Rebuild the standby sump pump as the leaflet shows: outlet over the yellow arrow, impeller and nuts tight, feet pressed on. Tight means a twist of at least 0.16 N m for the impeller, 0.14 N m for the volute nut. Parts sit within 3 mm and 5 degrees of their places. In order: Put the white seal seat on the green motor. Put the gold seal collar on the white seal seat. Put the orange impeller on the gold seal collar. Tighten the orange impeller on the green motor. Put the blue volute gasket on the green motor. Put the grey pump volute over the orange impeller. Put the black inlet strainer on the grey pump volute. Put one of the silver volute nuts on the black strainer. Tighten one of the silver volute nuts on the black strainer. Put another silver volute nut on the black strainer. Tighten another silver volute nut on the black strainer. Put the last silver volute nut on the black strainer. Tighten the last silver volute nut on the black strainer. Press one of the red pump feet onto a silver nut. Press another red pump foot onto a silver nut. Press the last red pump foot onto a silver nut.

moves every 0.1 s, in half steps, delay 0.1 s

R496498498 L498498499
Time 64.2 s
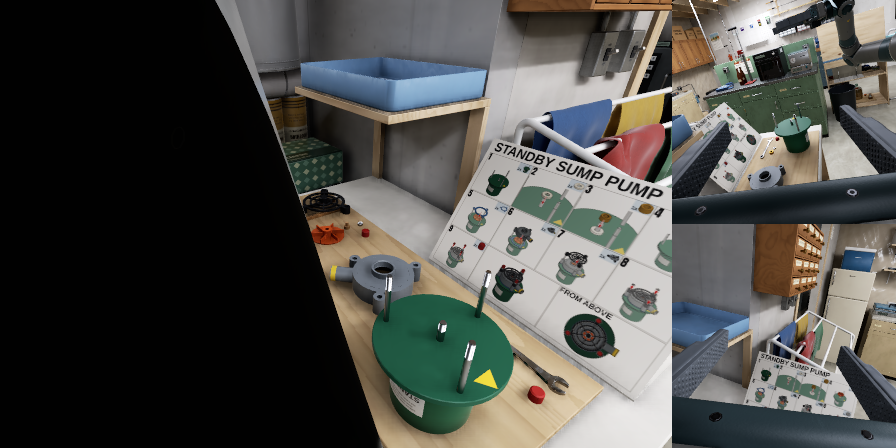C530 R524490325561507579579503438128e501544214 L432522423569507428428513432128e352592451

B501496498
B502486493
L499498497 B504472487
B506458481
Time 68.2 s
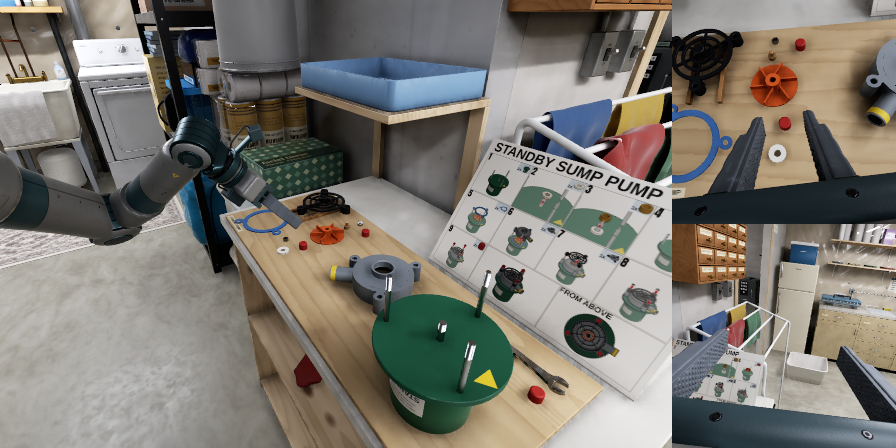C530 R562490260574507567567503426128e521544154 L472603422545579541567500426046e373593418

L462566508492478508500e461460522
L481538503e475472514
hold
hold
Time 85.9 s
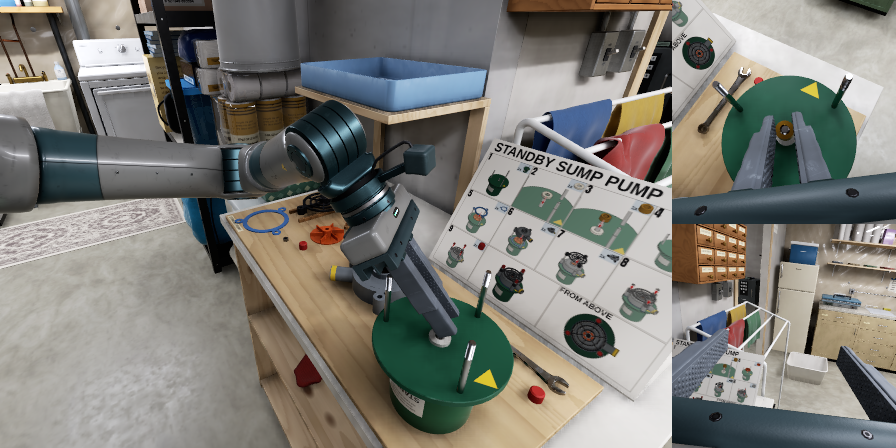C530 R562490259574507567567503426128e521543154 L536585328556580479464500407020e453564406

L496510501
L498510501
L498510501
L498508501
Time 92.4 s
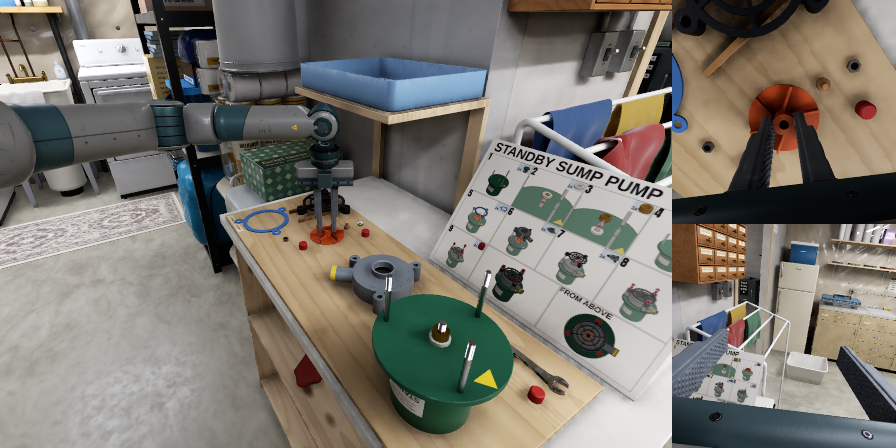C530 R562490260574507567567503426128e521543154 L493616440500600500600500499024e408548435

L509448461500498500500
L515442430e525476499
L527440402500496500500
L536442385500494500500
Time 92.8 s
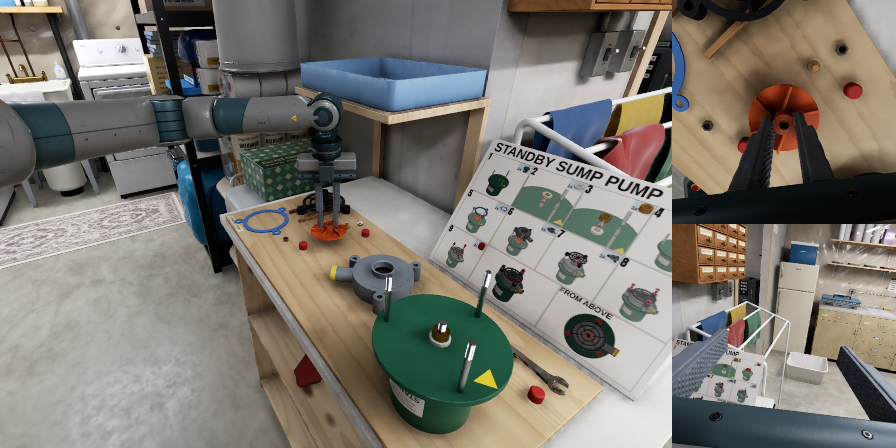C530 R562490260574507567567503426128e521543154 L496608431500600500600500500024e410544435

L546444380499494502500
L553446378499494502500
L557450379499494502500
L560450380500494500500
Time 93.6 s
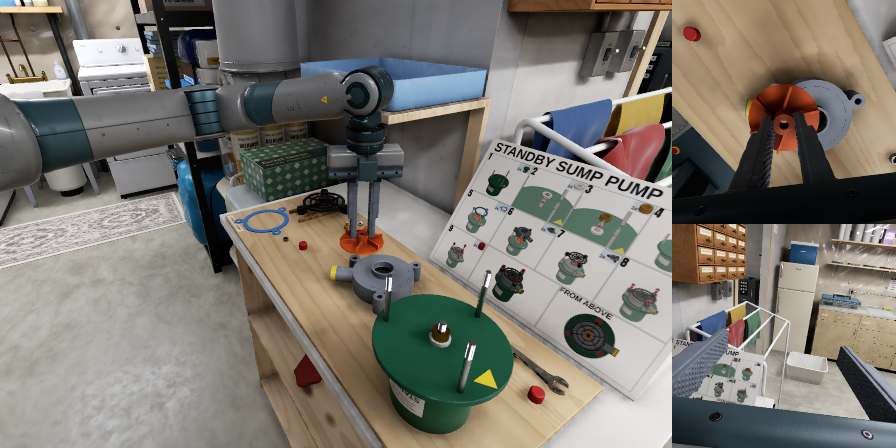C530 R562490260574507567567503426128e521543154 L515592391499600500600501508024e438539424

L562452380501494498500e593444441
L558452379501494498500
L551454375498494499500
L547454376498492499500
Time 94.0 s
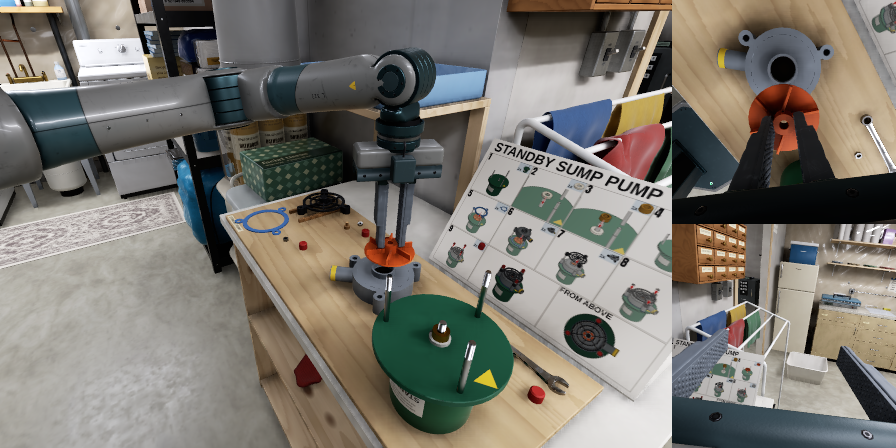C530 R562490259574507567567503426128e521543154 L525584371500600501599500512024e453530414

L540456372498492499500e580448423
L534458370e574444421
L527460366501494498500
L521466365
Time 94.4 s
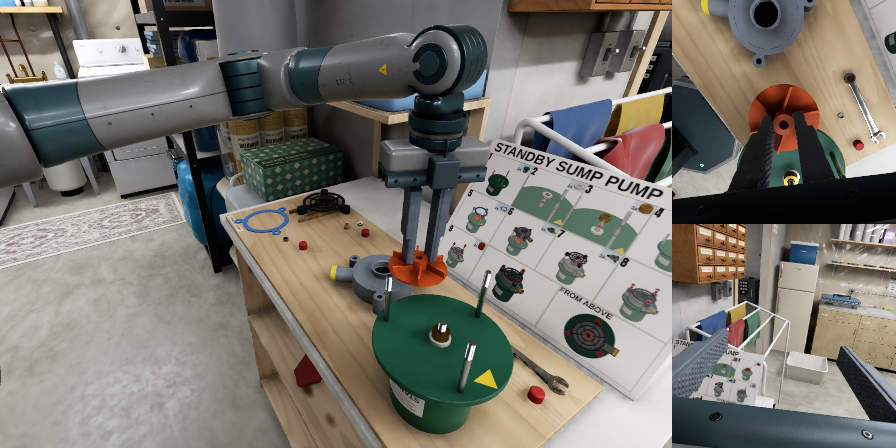C530 R562490259574507567567503426128e521543154 L532577350499600500599501515024e465522401

L514478375501494498500
L507492392
L501508423
L497520451
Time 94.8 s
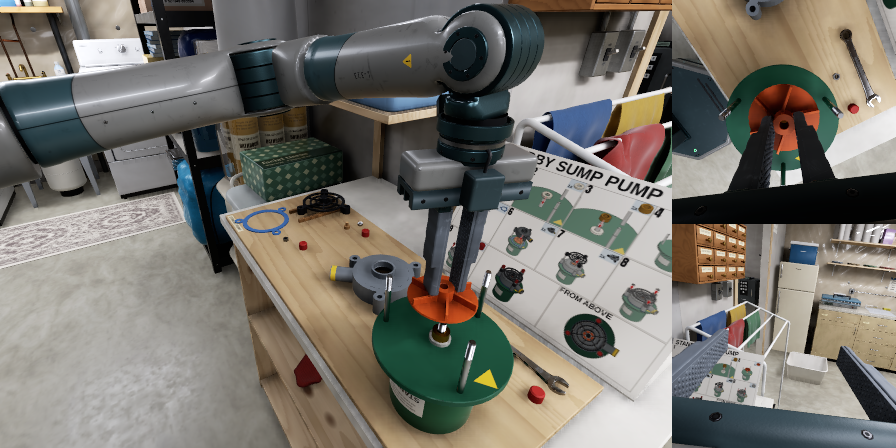C530 R563490259574507567567503426128e521543154 L534575331500600501598500518024e474520390

L496518478
L496512491498500499500
L498502499
hold
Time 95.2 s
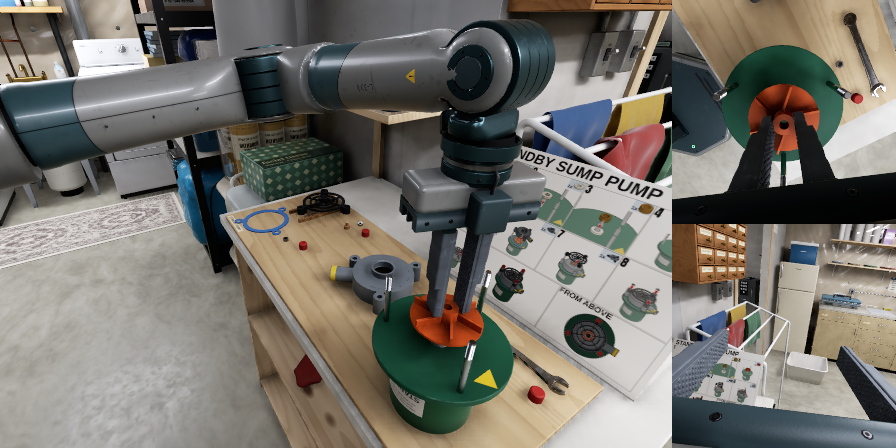C530 R562490260574507567567503426128e521543154 L534578328500600500598500518024e475522388

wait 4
L495498503
hold
hold
hold
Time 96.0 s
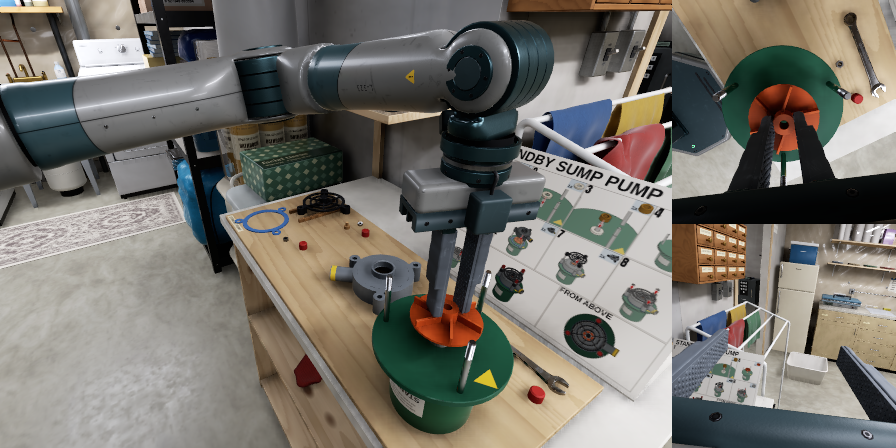C530 R562490259574507567567503426128e521543154 L534578328500600500598500518024e474522389

hold
L496498501
L494502500
L494506500
L496510501
L496510501
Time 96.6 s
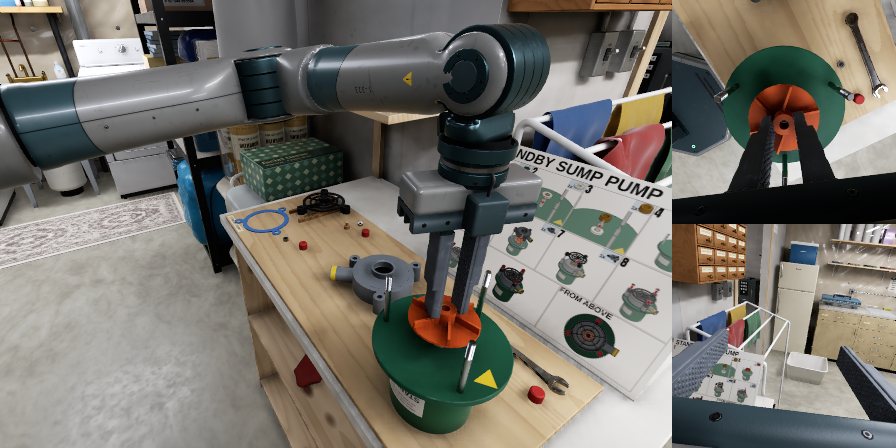C530 R562490259574507567567503426128e521543154 L533579328500600500598500518024e474522389

L498512501
L496512501
L498512501
L496508499
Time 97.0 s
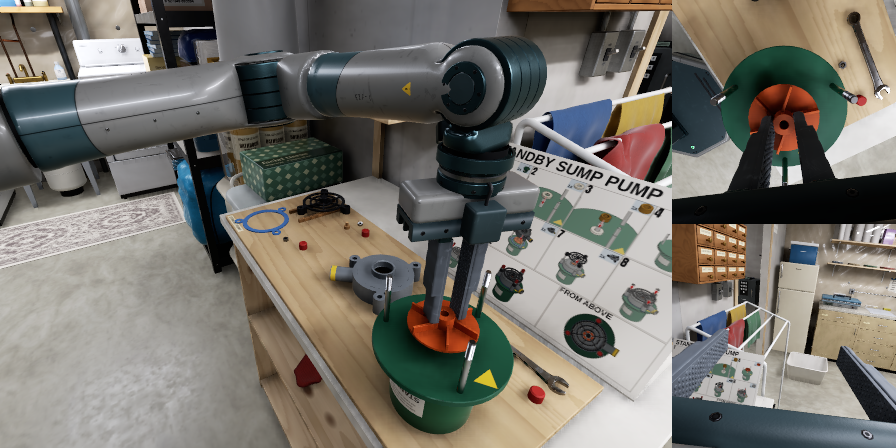C530 R562490259574507567567503426128e521543154 L534581329500600500598500518024e474524389

hold
L496504501
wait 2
L496504501499506502500
L496504501499518502500
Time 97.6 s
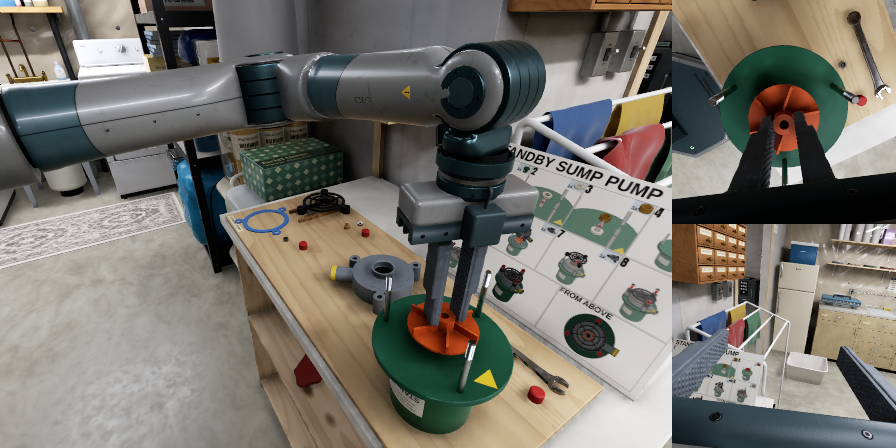C530 R562490259574507567567503426128e521543154 L534582328500600500598500518024e474524389

L496504501499556502500
L496504501500596500500
L496504501500628500500
L496504501500642500500
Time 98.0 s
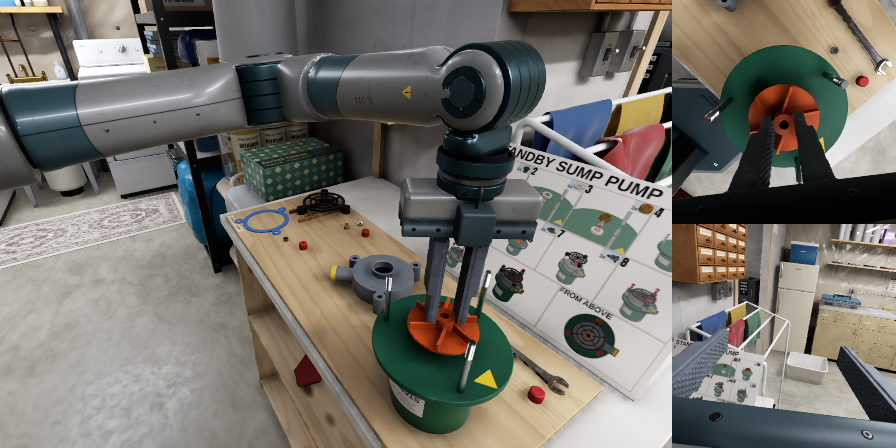C530 R562490259574507567567503426128e521543154 L534582328500600500597500475024e474524389

L496504501500646500500
L496504501500648500500
L496504501500648500500
L496504501500648500500
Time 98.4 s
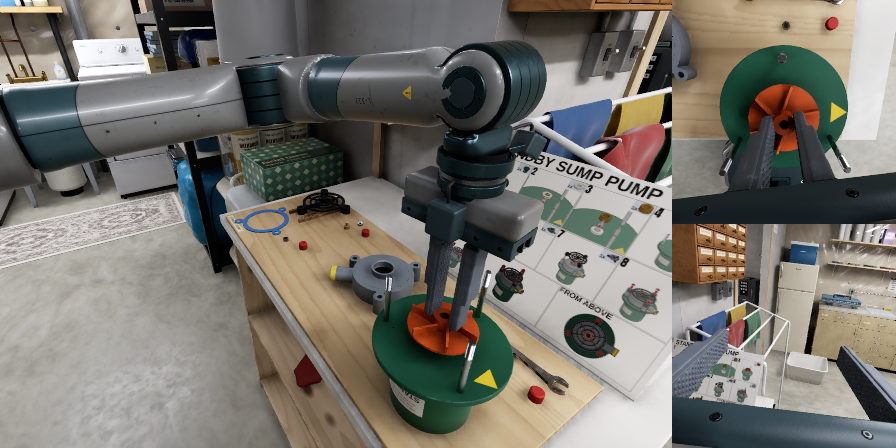C530 R562490259574507567567503426128e521543154 L534582328500600500547500412024e474525389

L496504501500646500500
L496504501500646500500
L495504503500646500500
L495504503500648500500
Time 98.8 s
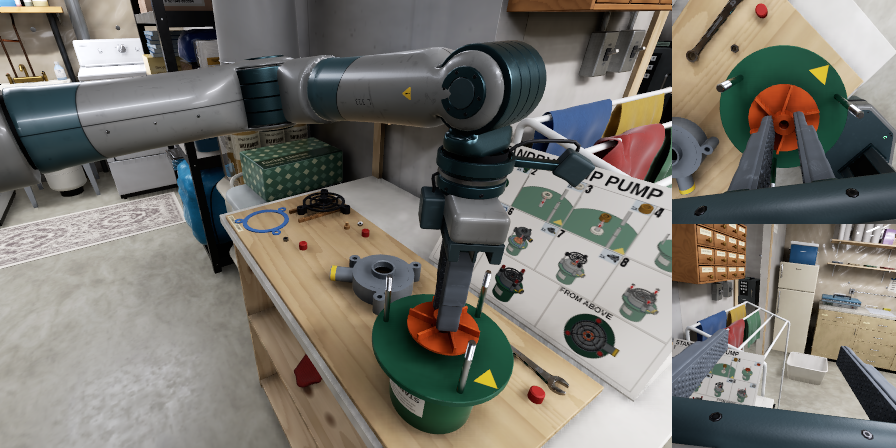C530 R562490259574507567567503426128e521543154 L534582328500600500467500406024e474525389

L495502503502648501500
L495502503502648501500
L495502503502646501500
L495502503500646500500
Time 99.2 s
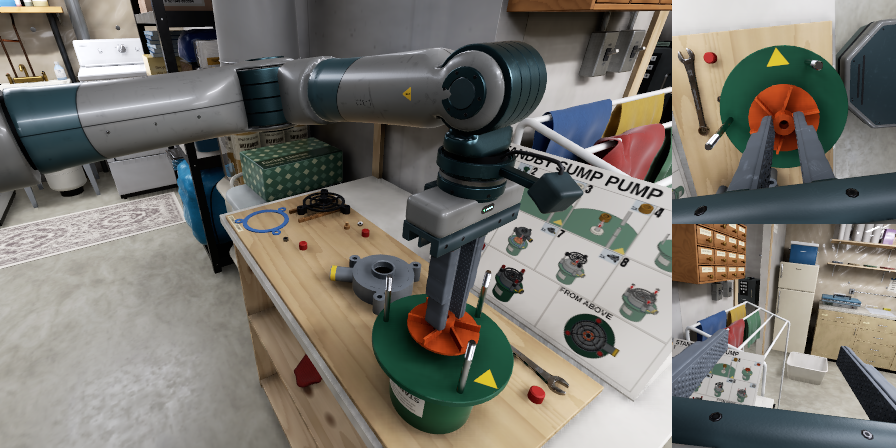C530 R562490259574507567567503426128e521543154 L534582328500600500408500461024e474525389

L495502503500646500500
L495502503500648500500
L497500503500648500500
L497500503500648500500
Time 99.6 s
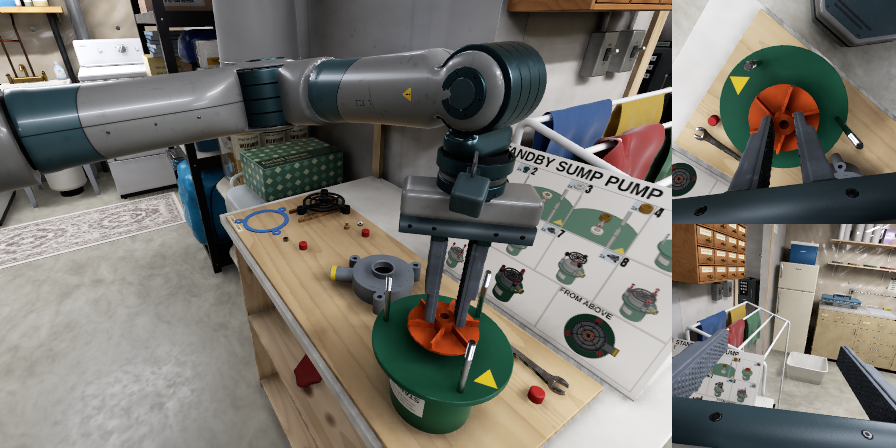C530 R562490259574507567567503426128e521543154 L534582328500600500409500542024e474526389

L497500503500646500500
L497500503500646500500
L497500503500646500500
L498500501500646500500
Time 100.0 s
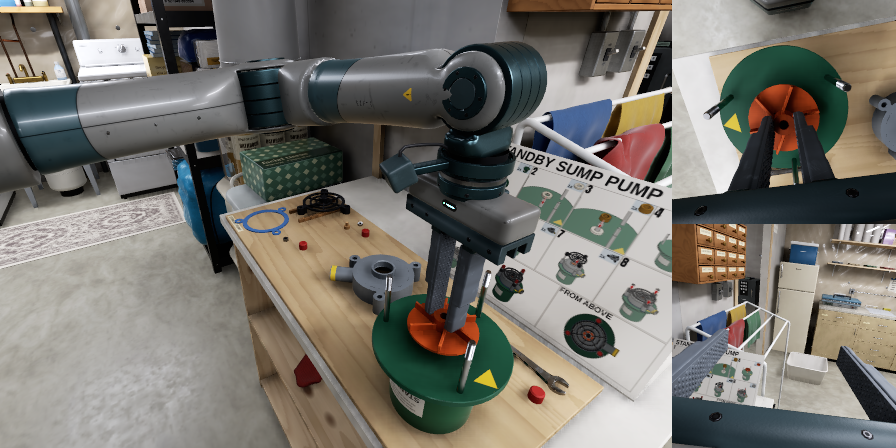C530 R562490259574507567567503426128e521543154 L533582328500600500470500595024e474526389

L498498501500646500500
L498498501500640500500
L498498501500600500500
L498498501500556500500
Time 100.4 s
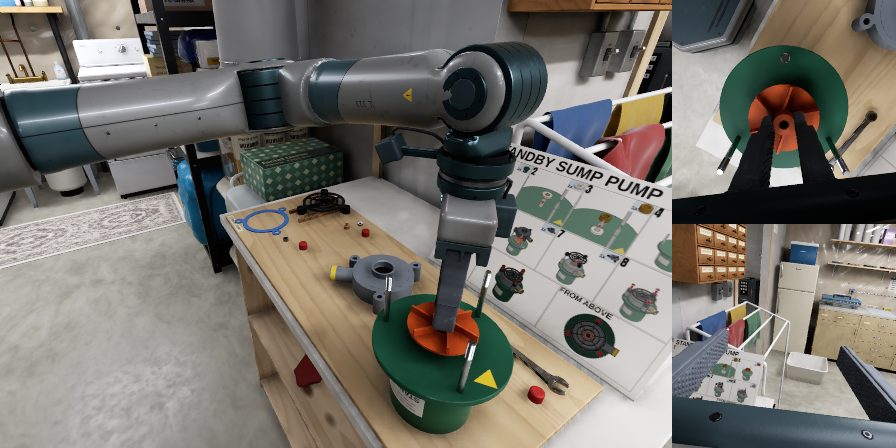C530 R562490259574507567567503426128e521543154 L533582328500600500545500589024e475526389

hold
hold
hold
hold
L498498501500472500512
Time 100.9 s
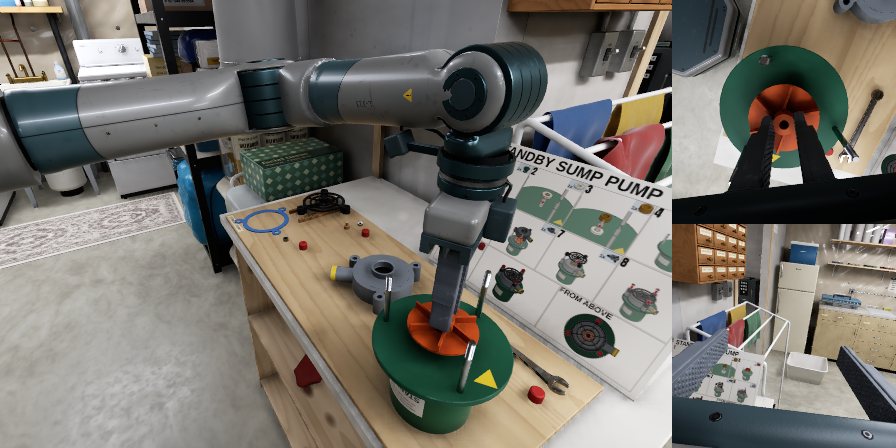C530 R562490259574507567567503426128e521543154 L533582328500600500553500585024e475526389

L498496501500440500500
L498496501500402500500
L496496501500378500500
L496498499500364500500
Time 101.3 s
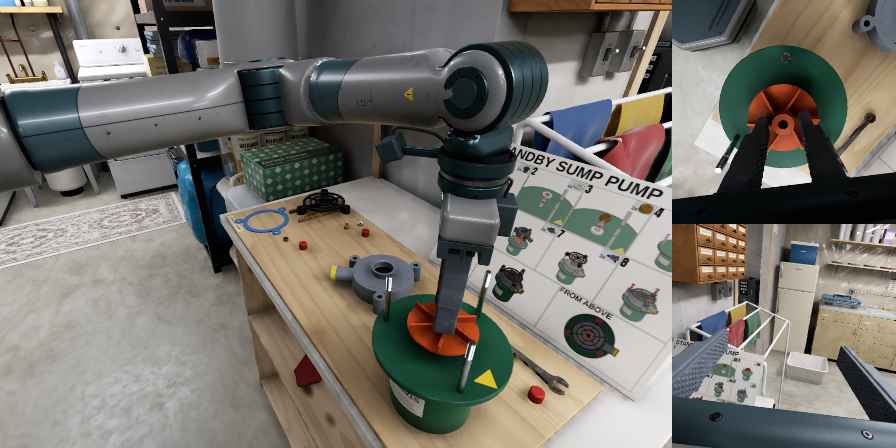C530 R562490260574507567567503426128e521543154 L534582329499600500511500599036e475526389

L496498499501358498500
L498498499501354498500
L498498501501354498500
L498498501500354500500
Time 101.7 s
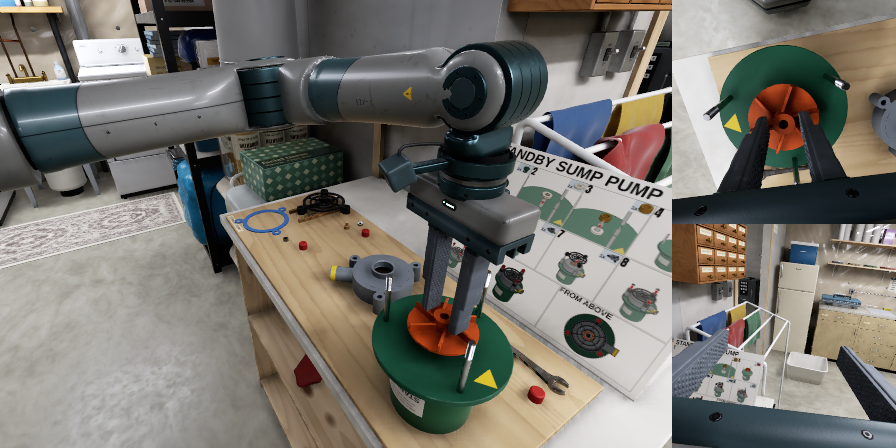C530 R562490259574507567567503426128e521543154 L534582328500600501435500576036e474525389

L496498501500354500500
L496498501500354500500
L496498501500354500500
L498498501500354500500e500510500
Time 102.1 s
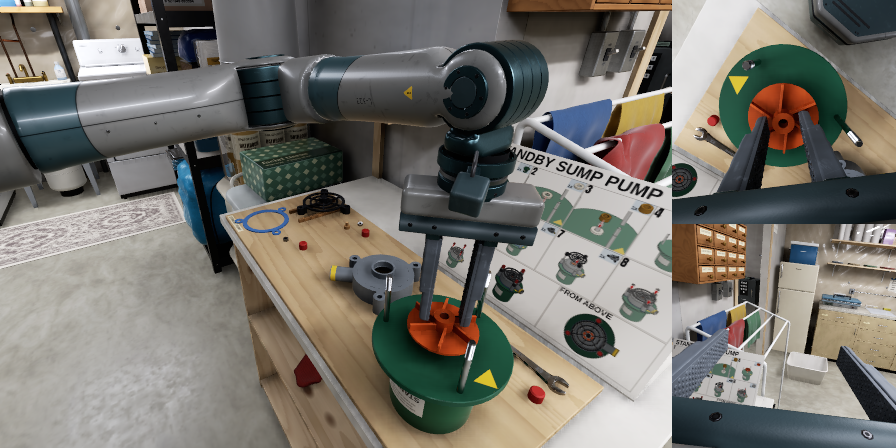C530 R562490259574507567567503426128e521543154 L533582328499600500400499503036e474524389

L498498501501354498500
L498500499501354498500
L498498499501356498500
L498498499500356500500
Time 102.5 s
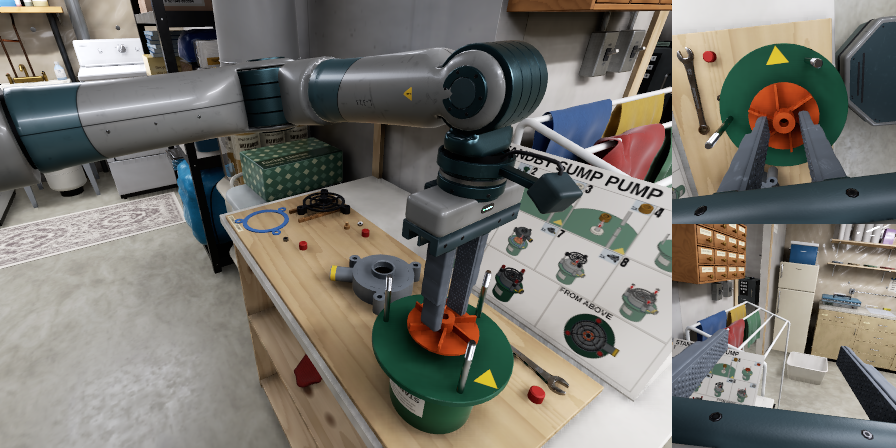C530 R562490260574507567567503426128e521543154 L534582328500600500430500428036e475525389

L496498501500354500500
L498498501500354500500
L498498501501354498500
L498498501501354498500
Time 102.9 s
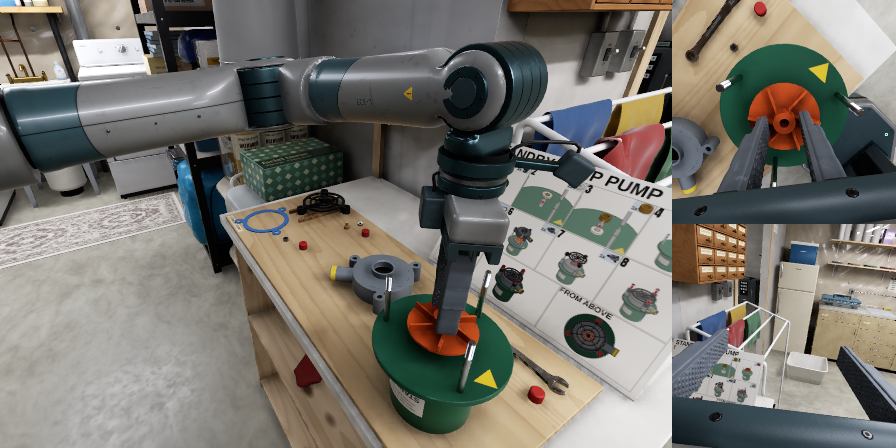C530 R562490259574507567567503426128e521543154 L534582329499600500506500400036e474525389

L496498501500354500500
L496498501500354500500
L496498499500354500500
L498498499502354501500
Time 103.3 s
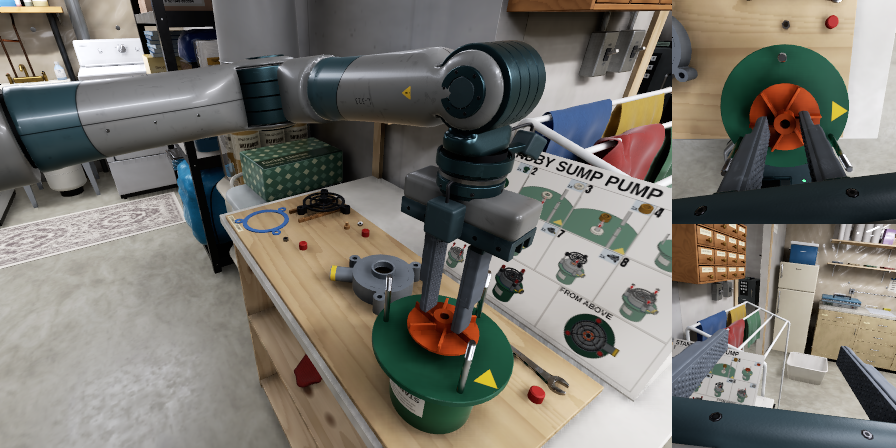C530 R562490259574507567567503426128e521543154 L533582329500600500578500437036e474525389

L498500499500362500500
L498500501500400500500
L496500501500444500464
hold
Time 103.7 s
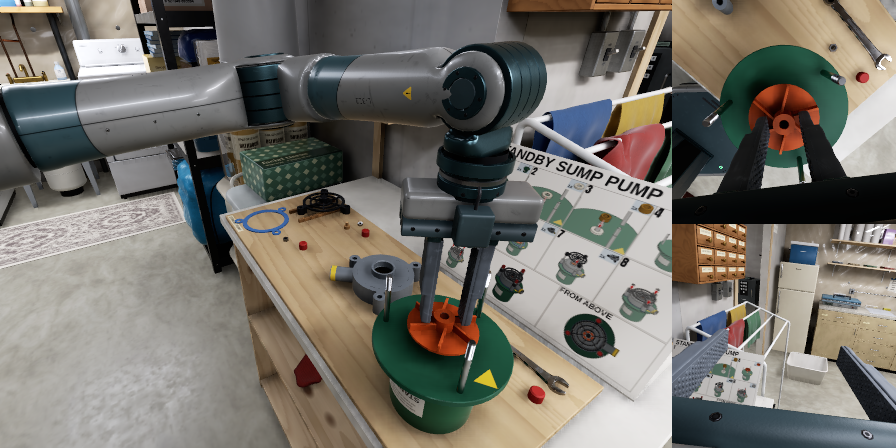C530 R562490259574507567567503426128e521543154 L534582329500600500600500496026e474524389

L496498499500502500500
L496498501500530500500
L496498501500560500500
L496498501500596500500
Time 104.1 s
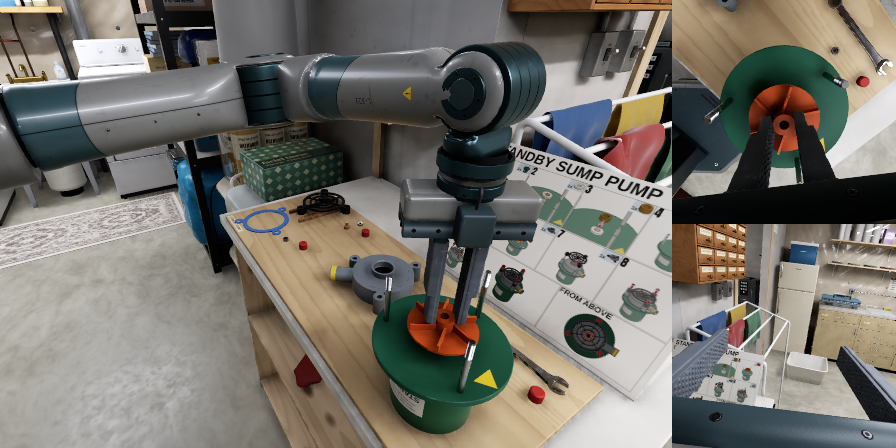C530 R562490259574507567567503426128e521543154 L534582329500600500599500485024e474524389

L496498501500622500500
L496498501500638500500
L496498501500644500500
L496498501500646500500
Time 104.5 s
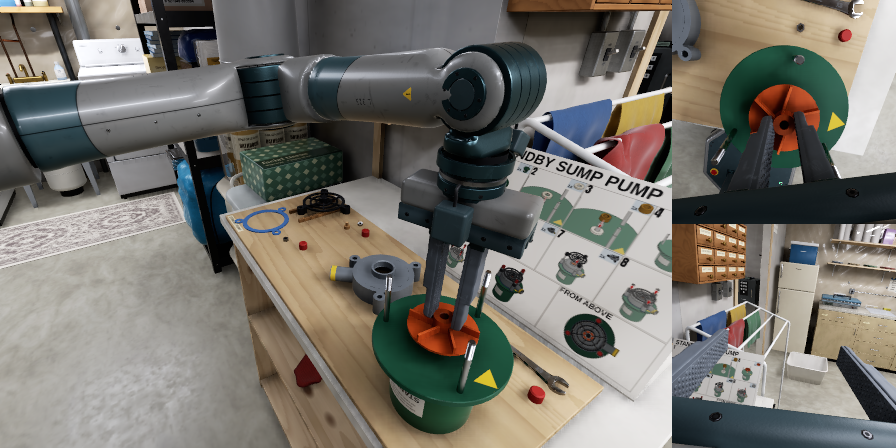C530 R563490259574507567567503426128e521543154 L534582328500600500564500423024e474524389

L496498501500646500500
L496498501500646500500
L496498501500646500500
L496498501500646500500
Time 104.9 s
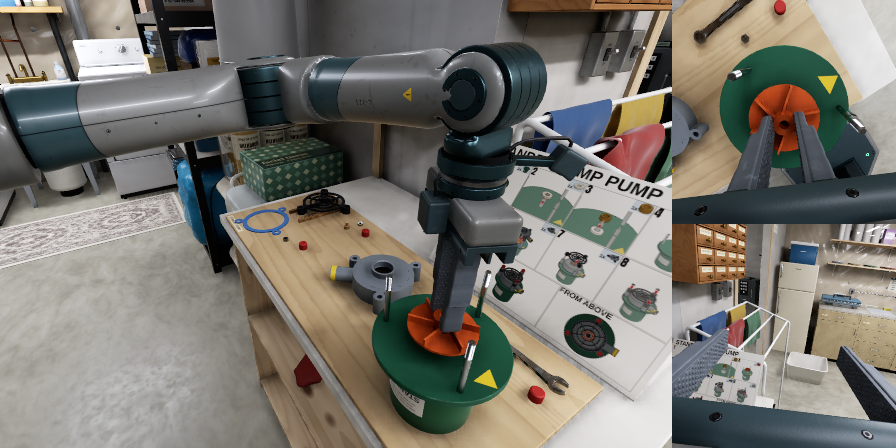C530 R562490259574507567567503426128e521543154 L534582328500600500487500401024e474525389

L496498501500646500500
L495498503500648500500
L495498503500648500500
L495498503500648500500
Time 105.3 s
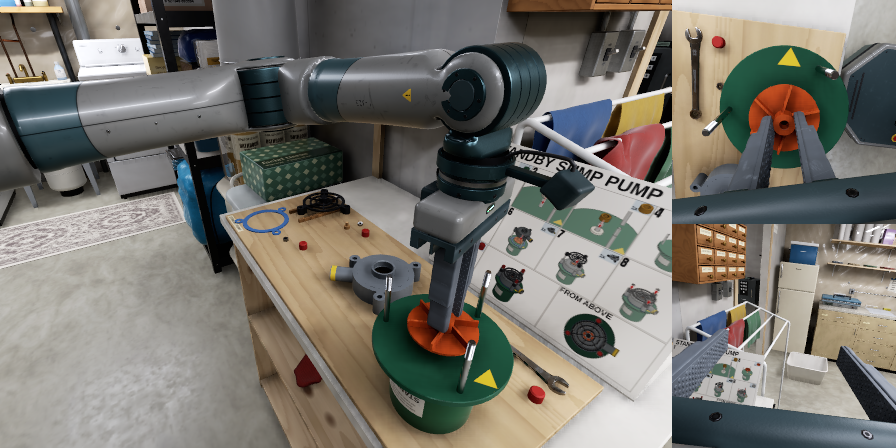C530 R562490259574507567567503426128e521543154 L534582328500600500418500443024e474525389

L495498503500646500500
L495498503500646500500
L495498503502646501500
L495498503502646501500
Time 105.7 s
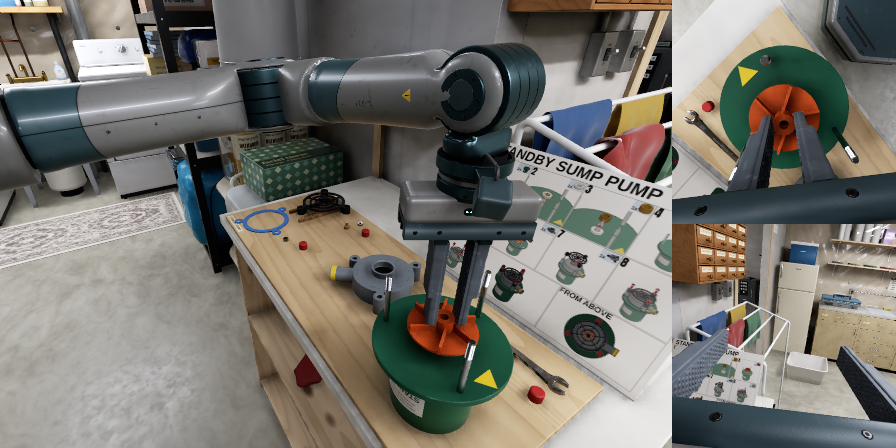C530 R562490259574507567567503426128e521543154 L534582328500600500403500522024e474526389

L497498503502646501500
L497498503500646500500
L497498503500646500500
L497498503500646500500
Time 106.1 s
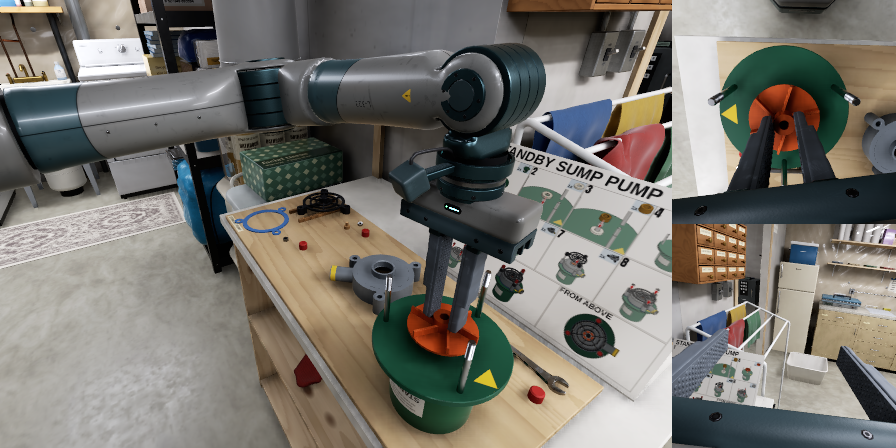C530 R562490259574507567567503426128e521543154 L533582328500600500451500587024e474526389

L497498503500646500500
L497498503500646500500
L498498501500638500500
L498498501500600500500
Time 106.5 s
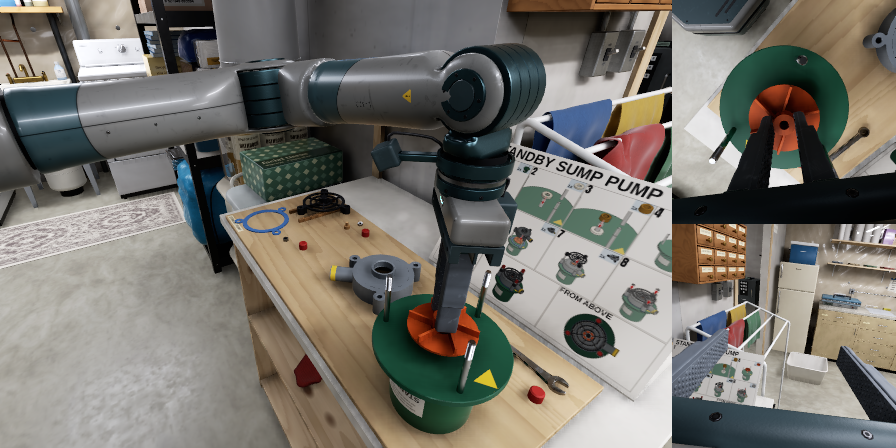C530 R562490259574507567567503426128e521543154 L533582328500600500531500595024e474526389

hold
L498498501500520500500
hold
hold
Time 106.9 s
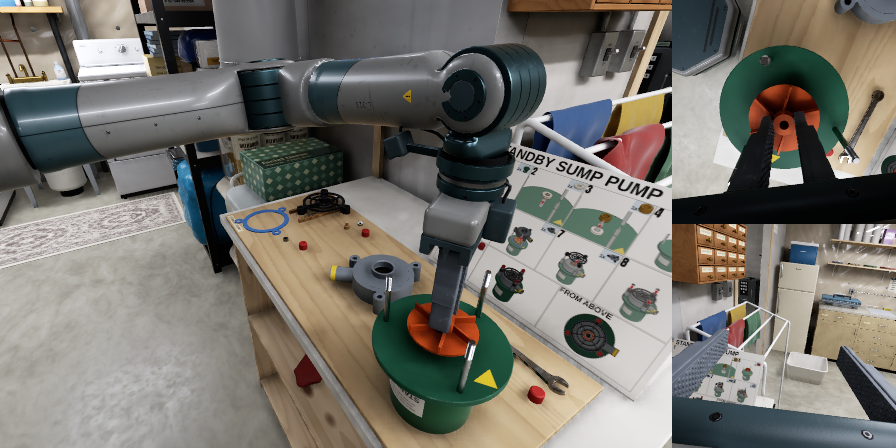C530 R562490259574507567567503426128e521543154 L533582328500600500553500585024e474526389

hold
L498498501500472500512
L498496501500440500500
L498496501500402500500
L498496501500378500500
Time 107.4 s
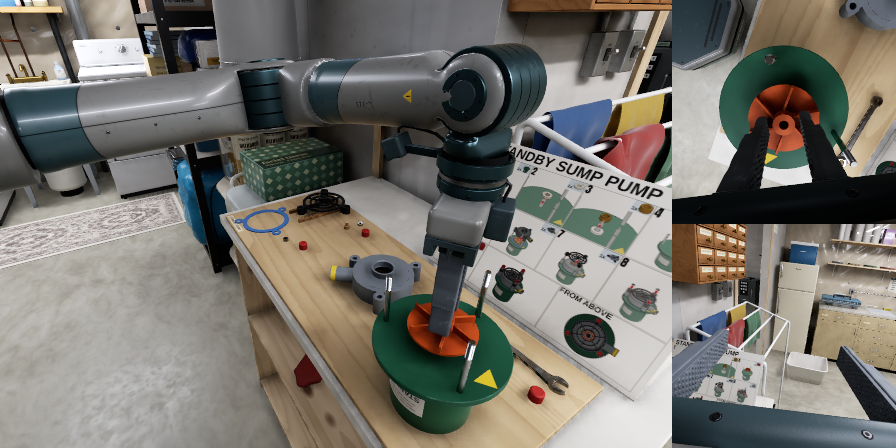C530 R562490260574507567567503426128e521543154 L533582329499600500536500593036e474526389

L496498499500364500500
L496498499500356500500
L496498499500354500500
L498498501500354500500
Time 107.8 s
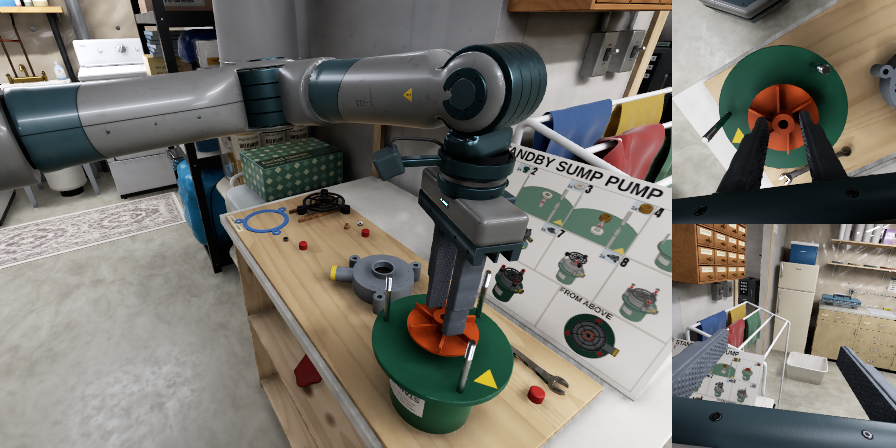C530 R562490259574507567567503426128e521543154 L533582328499600500461500592036e474525389

L498498501500354500500
L498498501500354500500
L496498501500354500500e503508497
L496498501502356501500
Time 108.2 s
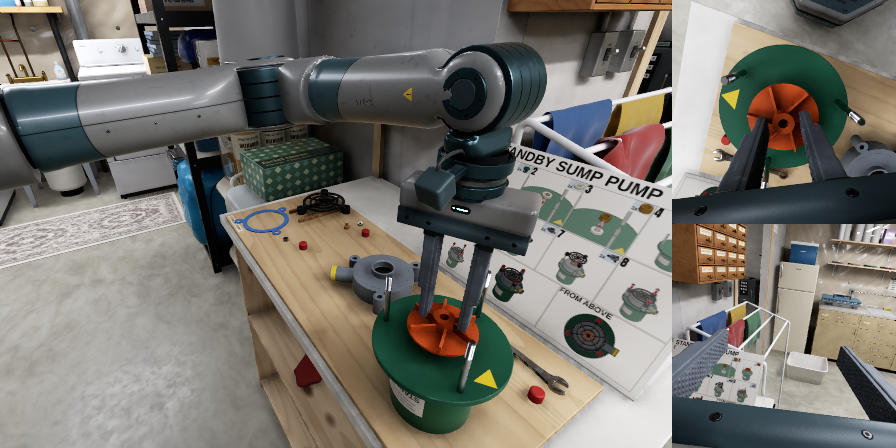C530 R562490259574507567567503426128e521543154 L534582328499600500406500533036e474525389

L496498501502356501500
L498498499501354498500
L498498499501354498500
L498498499501354498500
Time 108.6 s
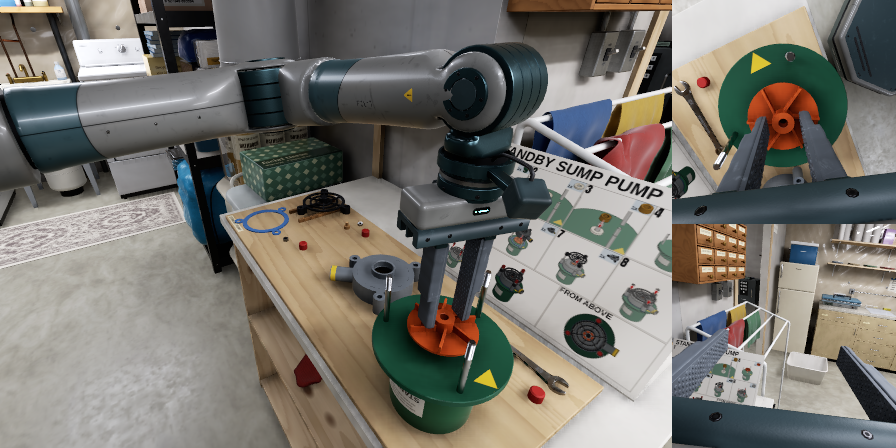C530 R562490259574507567567503426128e521543154 L533582328499600500412500453036e474526389

L498498501500354500500
L498498501500354500500
L498498501500354500500
L498498501500354500500
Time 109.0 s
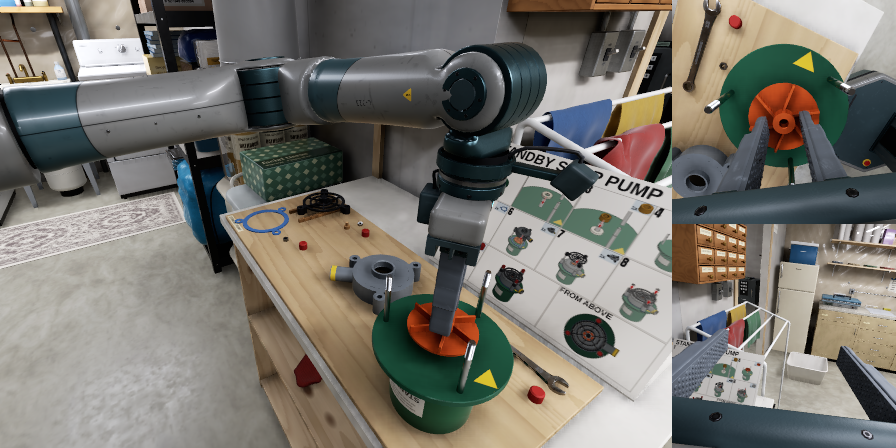C530 R562490259574507567567503426128e521543154 L533582328500600500475500403036e474525389

L496498501500354500500
L496498501500356500500
L496498501502356501500
L498498499502354501500
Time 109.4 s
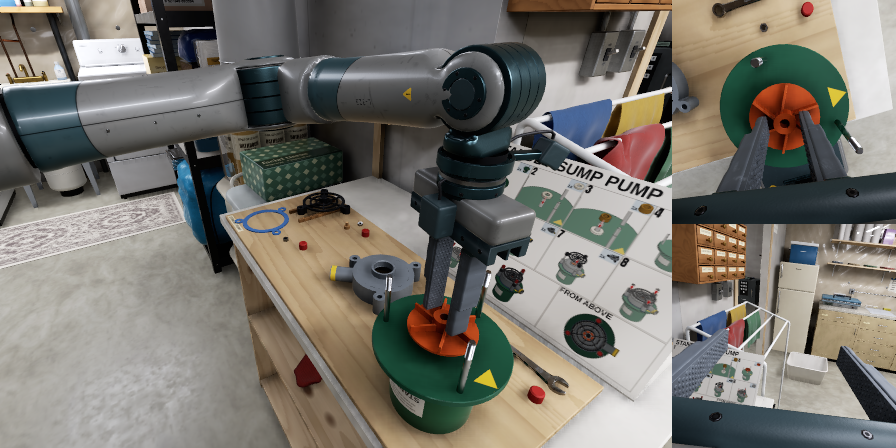C530 R562490259574507567567503426128e521543154 L533582329500600500555500416036e474525389

L498498499502354501500
L498500499500362500500
L496500501500400500500
L496500501500444500464
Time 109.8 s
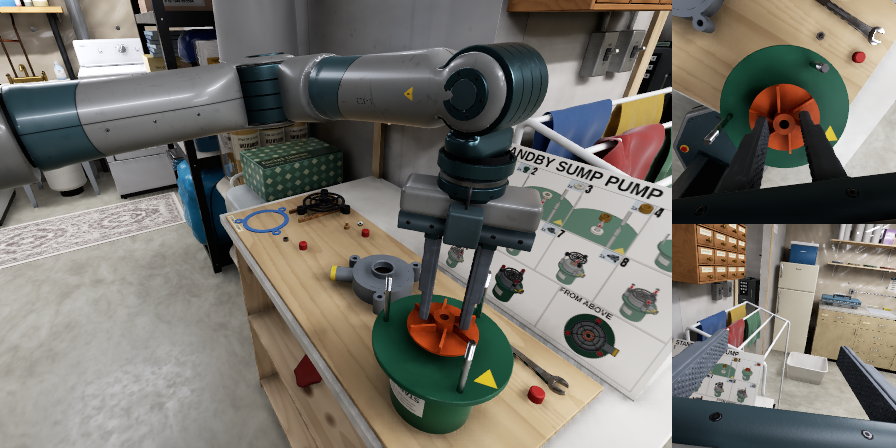C530 R562490259574507567567503426128e521543154 L534582328499600500598501482036e474524389

hold
L496498501500500500500
L496498501500528500500
L496498501500560500500
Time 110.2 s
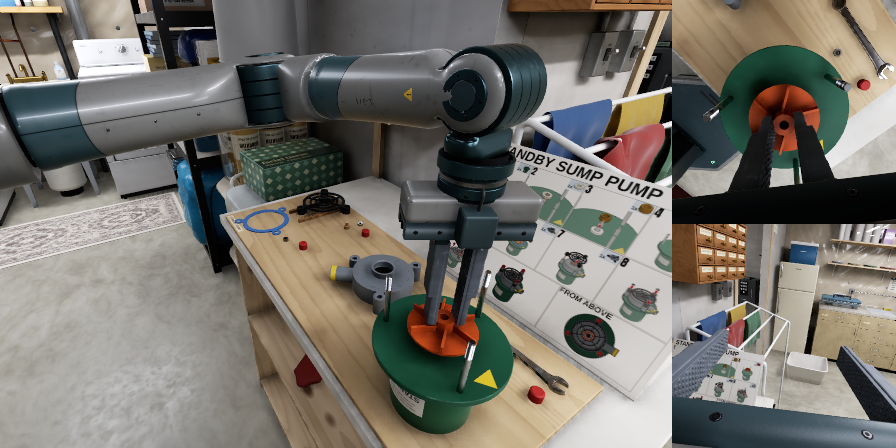C530 R562490259574507567567503426128e521543154 L534582329500600500600500496023e474524389

L496498501500596500500
L496498501500622500500
L496498501500638500500
L496498501500644500500
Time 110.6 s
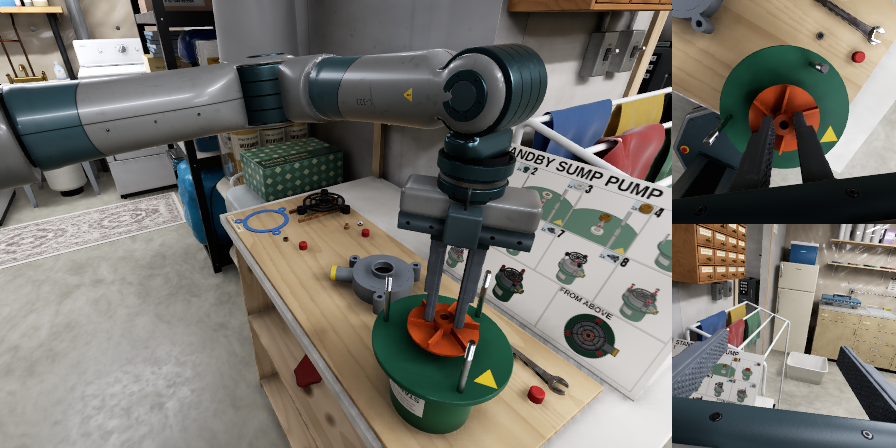C530 R562490259574507567567503426128e521543154 L534582328500600500584500446023e474524389

L496498501500646500500
L496498501500648500500
L496498501500648500500
L496498501500648500500
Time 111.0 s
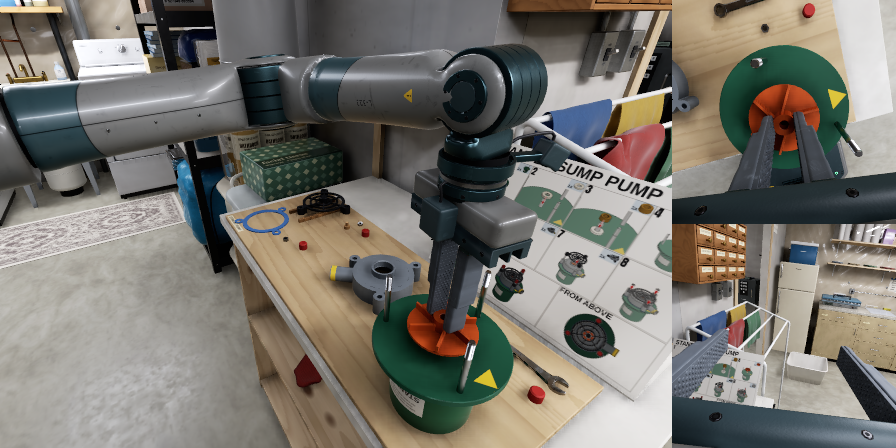C530 R562490259574507567567503426128e521543154 L534582328500600500518500402023e474525389

L496498501499646502500
L495498503499646502500
L495498503499646502500
L495498503500648500500
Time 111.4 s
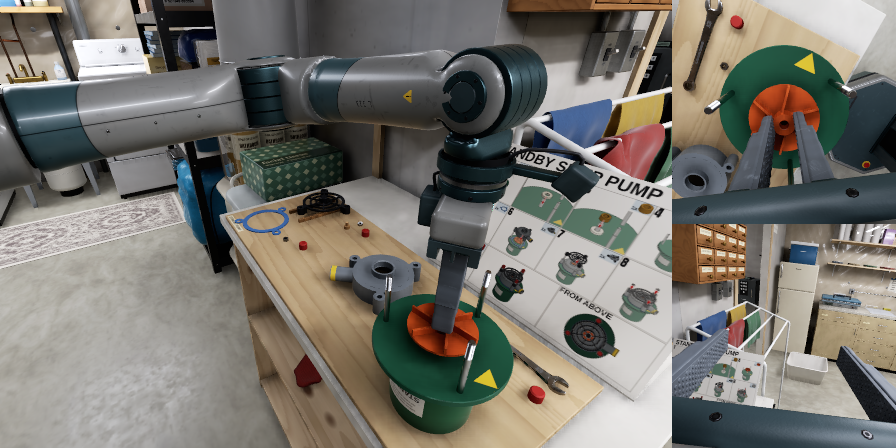C530 R562490259574507567567503426128e521543154 L534582328500600500439500420023e474525389

L495498503500648500500
L495498503499648502500
L495498503499646502500
L495498503499646502500
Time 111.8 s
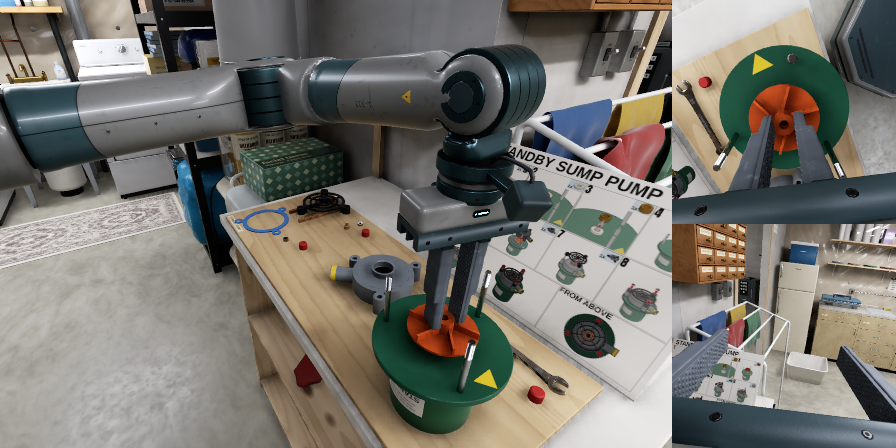C530 R562490259574507567567503426128e521543154 L534582328500600500400500492023e474525389

L495498503499646502500
L497498503500646500500
L497498503500646500500
L497498503500646500500
